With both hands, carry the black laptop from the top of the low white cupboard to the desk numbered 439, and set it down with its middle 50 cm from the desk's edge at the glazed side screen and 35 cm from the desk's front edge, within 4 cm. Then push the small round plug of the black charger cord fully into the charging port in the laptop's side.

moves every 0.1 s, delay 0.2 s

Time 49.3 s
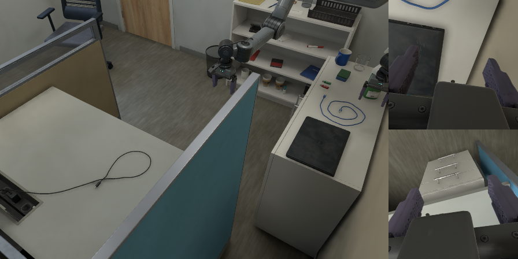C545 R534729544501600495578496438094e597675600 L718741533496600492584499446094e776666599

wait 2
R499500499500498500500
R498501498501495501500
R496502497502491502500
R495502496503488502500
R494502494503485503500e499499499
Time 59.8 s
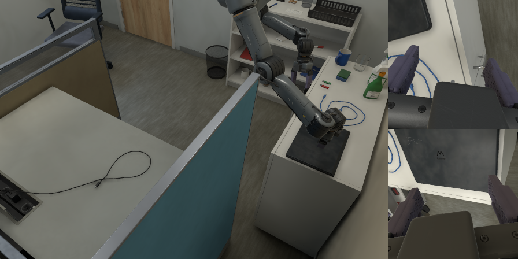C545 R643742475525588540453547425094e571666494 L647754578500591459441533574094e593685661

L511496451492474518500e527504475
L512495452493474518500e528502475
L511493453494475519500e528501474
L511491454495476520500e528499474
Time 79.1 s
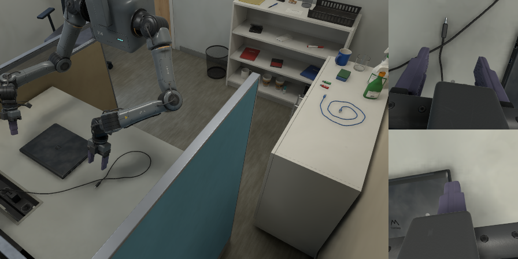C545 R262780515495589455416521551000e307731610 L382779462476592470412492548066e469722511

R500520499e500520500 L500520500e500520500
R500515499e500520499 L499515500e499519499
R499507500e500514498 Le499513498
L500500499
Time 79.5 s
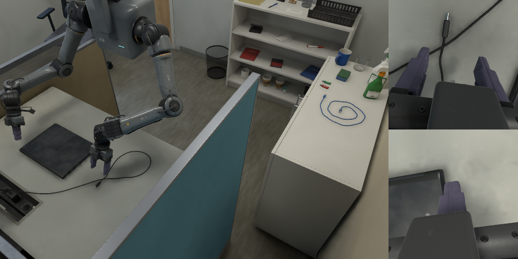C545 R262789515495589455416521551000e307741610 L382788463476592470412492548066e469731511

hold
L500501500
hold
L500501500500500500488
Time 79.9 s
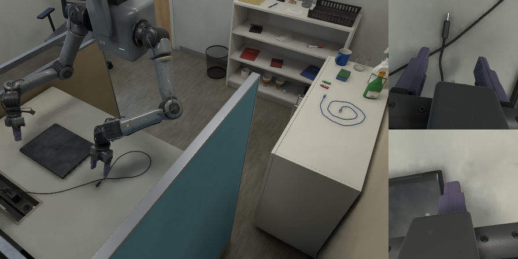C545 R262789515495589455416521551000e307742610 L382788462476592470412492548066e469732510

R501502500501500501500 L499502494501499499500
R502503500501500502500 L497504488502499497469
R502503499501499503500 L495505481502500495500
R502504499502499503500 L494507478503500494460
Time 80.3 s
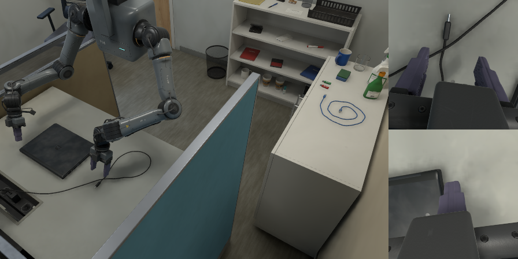C545 R262790515493589456416519551000e307742610 L382789460478593472412494547066e466731509

R502505499502500502500 L494510478504499494462
R502505499501500502500 L495513480503499494475
R502506500 L497515487502500496500
R502507500500500501500 L499516495
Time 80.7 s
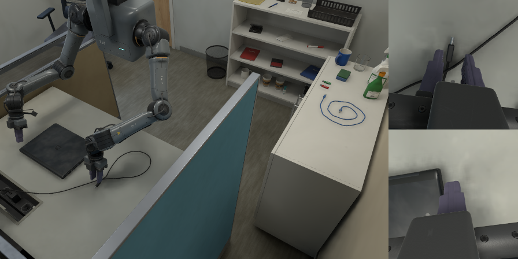C545 R263792514490590458415515551000e307742611 L379793450487596476411499546018e454727504

R503508500 L501513499
R503507499 L501509500
R502506498501500500500 L500505500
R502505498 L500503501
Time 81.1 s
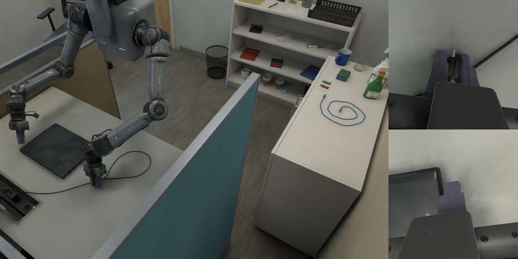C545 R264795514490590458415514551000e308743612 L379799449488597477411500546018e452727504

R503504498 L502501503
R503505499 L503501506
R503504499 L504501507
R503502499 L504501507
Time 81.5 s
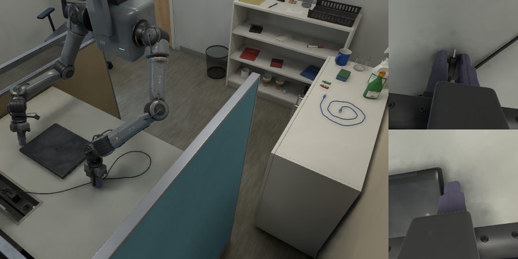C545 R265797513490591459415513551000e308743612 L380799450488596477411500546018e453728505

R503500499
R503500499
L500501502
hold
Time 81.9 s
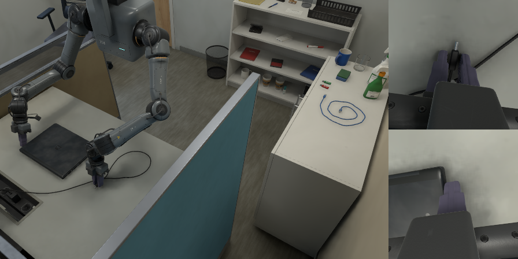C545 R266797513489591459415513551000e308743612 L380799451488596477411500546018e455729505

hold
L500501501500500500482
hold
hold
hold
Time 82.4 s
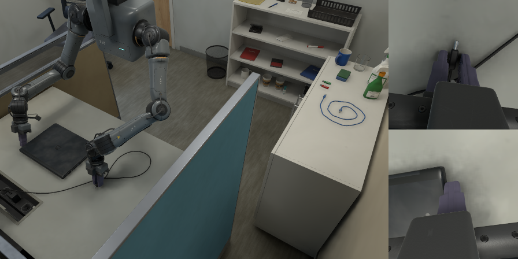C545 R266797513489591459415513551000e308743612 L380799452488596476411500546017e455729505

hold
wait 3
L494492501500501499500
L486483503500505499500
L479484503500514499500
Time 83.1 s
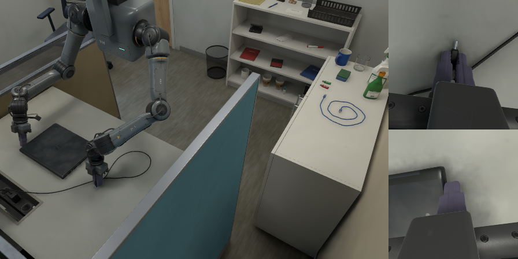C545 R266797513489591459415513551000e308743612 L380799452488597477411500546009e454729505

L478492504500522498500
L478498505499526498500
L479501505498527498500
L479502505498527498500
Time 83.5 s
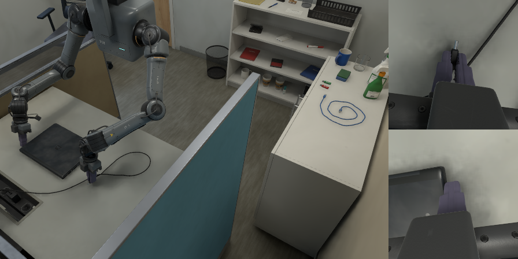C545 R266797513489591459415513551000e308743612 L371794454485597480426502567009e448725502

L479501504498527499500
L480501504497527499500
L481501504497525499500
L484501504498521499500
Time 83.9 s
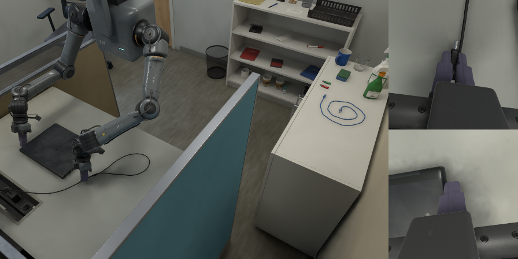C545 R266797513489591459415513551000e308743612 L361795456480597484459506591009e442722500

L489501503498515500500
L494500501499508500500
L499500501500503500500
L500500500
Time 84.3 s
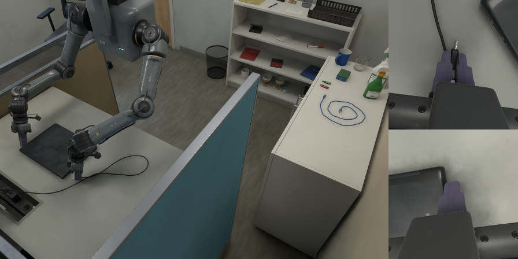C545 R266797513489591459415513551000e308743612 L355795458476596487486510599009e438720499

hold
hold
L499501500500504500500
L498501501500509499500
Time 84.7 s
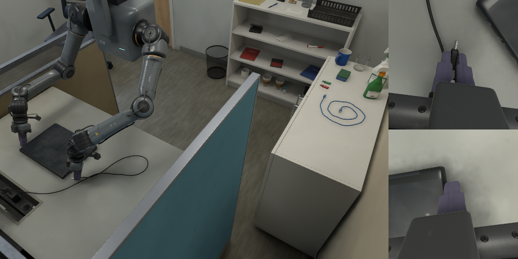C545 R266797513489591459415513551000e308743612 L355795458476596487487510599009e438720499

L497502501500513499500
L496502501500516499500
L496503501500516499500
L495503501500516500500
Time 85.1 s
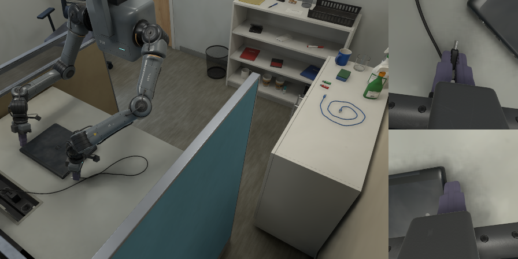C545 R266797513489591459415513551000e308743612 L353796458475597492506510599009e435718499

L495503502500517500500
L495502501500517500500
L496502501500516501500
L496503502500516501500
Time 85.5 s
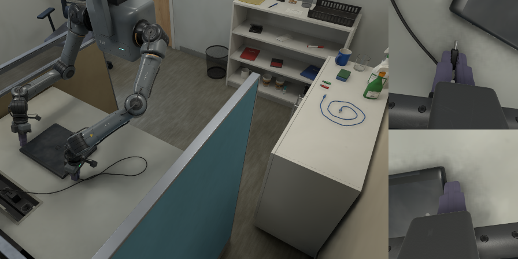C545 R266797513489591459415513551000e308743612 L351797459474597499531510594009e430714498

L495503502500515501500
L493502502500513501500
L493501504500508501500
L493500505
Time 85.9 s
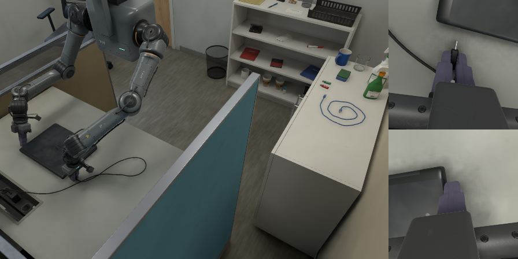C545 R266797513489591459415513551000e308743612 L348798460473596505552510585009e424711498

L494500504
L495500503
L496500503
L496500503
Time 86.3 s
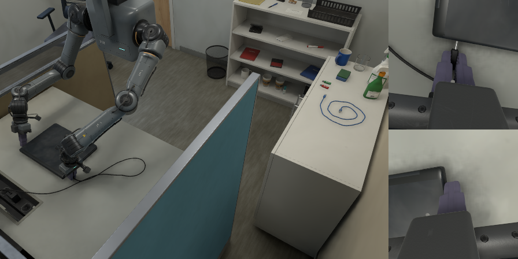C545 R266797513489591459415513551000e308743612 L345798462472596505553511584009e422711499

L494500504
L493500505
L493500505
R502501499 L491500506
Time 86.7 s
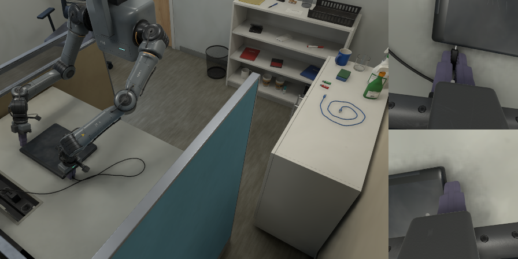C545 R266797513489591459415513551000e308743612 L344798463473596505553510584009e421711499

L490501507
L489501507
L489501507
L488501508
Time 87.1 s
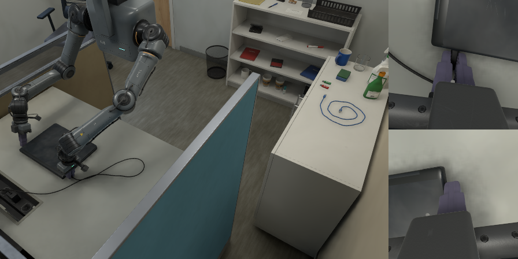C545 R266797513489591459415513551000e308743612 L343798463474596505553510584009e419711500

L487501508
hold
hold
L490501506
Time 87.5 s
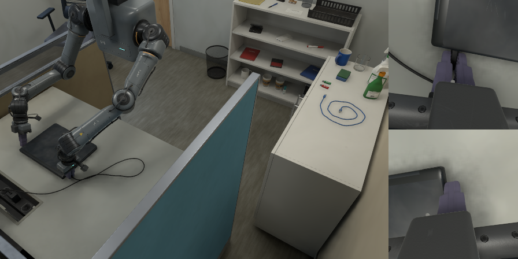C545 R266797513489591459415512551000e308743612 L343798463474597505553510584009e419710500

L493501505
L495501503
L498501501
L501501500
L503501498
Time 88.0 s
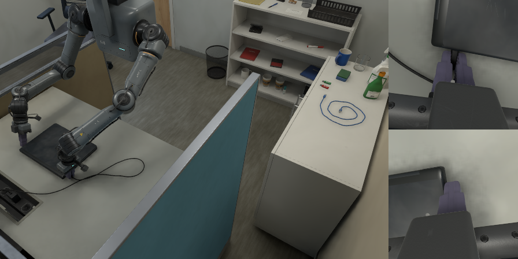C545 R266797513489591459415513551000e308743612 L343798463473596505553510584009e420711500

L503501498500500500500
hold
hold
L504500498499500499517
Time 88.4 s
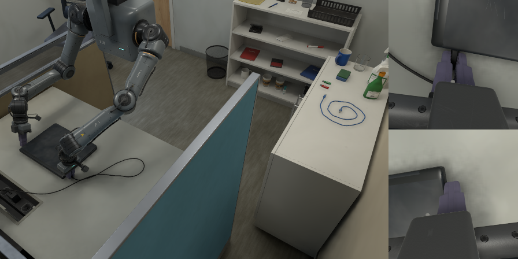C545 R266797513489591459415513551000e308743612 L343798463472596506554511584009e420711499

hold
hold
hold
hold
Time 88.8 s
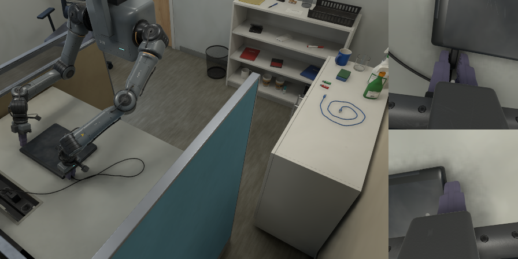C545 R266798513489591459415513551000e308743612 L344798463473596505554511584026e421711499

hold
R498496502500500500510 L501495499
R491489507500501501500 L503486498
R487481510500501503532 L507478496498499502515
R488476511501501505500 L513473495494499505500
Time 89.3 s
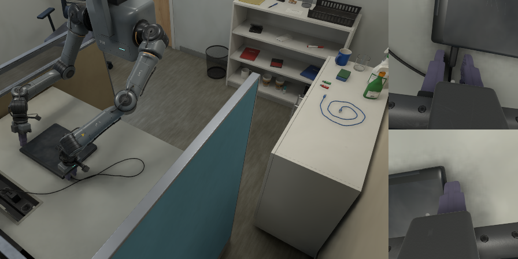C545 R265796514489591459415513551000e308743613 L344797462473596505554511584026e423711498

R491474510502501506540 L520472495491499506531
R493475509502502506540 L522473494490498507500
R493477507502501505540 L518477495491498506540e544502496
R494481506501501504529 L513482497493499505500
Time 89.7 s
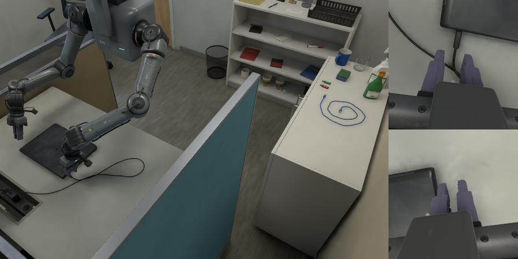C545 R261786518481590461415505553029e308743614 L351785460466594495551523583033e444714495

R495487503 L508488498496500504500
R498496502501500501500 L504495499
hold
R500500500
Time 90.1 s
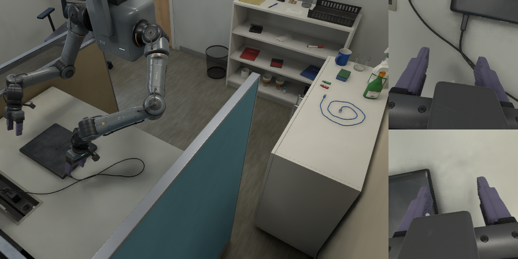C545 R258779521476590462416501554065e308743613 L356778459460590486548534581066e454714494

hold
hold
hold
hold
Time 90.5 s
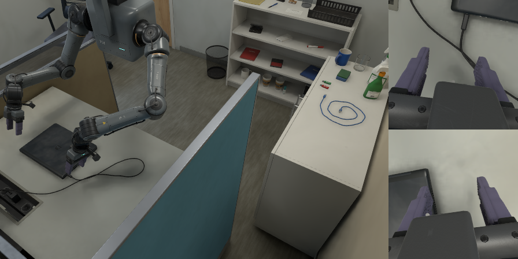C545 R258779521476590463416500554065e308743613 L356778459460590486548534581066e454714494

hold
hold
hold
hold
hold
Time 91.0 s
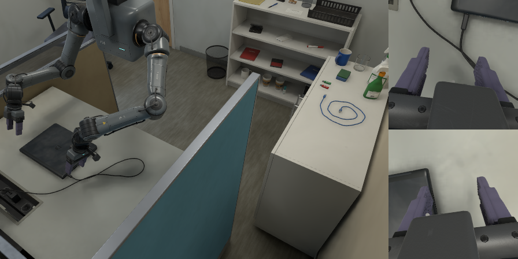C545 R258779521476590463416500554065e308743613 L356778459460590486548534581066e454714494

hold
hold
hold
hold
